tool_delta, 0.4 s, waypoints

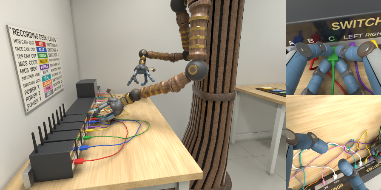R -34 272 1416, -13 88 -45, -65 -42 -64, 33, tips 0 -27 163, 144 0 159, 0 26 163, -146 0 158. L -302 392 1011, -89 43 -17, -40 -54 74, 18, tips 0 18 178, 17 1 178, -2 -19 179, -17 -2 178. Base. Camera 436, -1 25 97, 100 3 0

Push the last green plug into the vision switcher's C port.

R500500500t500500500i503500498m500500500r500500500 L500499510501499500485t500484491i477498486m502526485r523502486 B500500500
